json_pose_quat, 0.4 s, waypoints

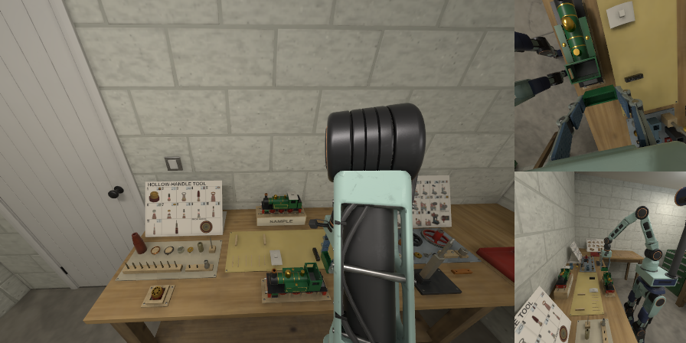R 418 -152 157, 2 -1 -100, 100 0 2, 67. Base. Camera 10 133 761, 88 -3 -48, -3 -100 0
{"arm": {"position": [0.418, -0.152, 0.157], "rotation": [0.011, 0.706, 0.708, 0.004], "gripper": 0.067}, "base": [0.000, 0.000, 0.000]}

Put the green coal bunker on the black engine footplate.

{"arm": {"position": [0.394, -0.135, 0.132], "rotation": [0.004, 0.704, 0.710, -0.001], "gripper": 0.056}, "base": [0.000, -0.001, 0.000]}
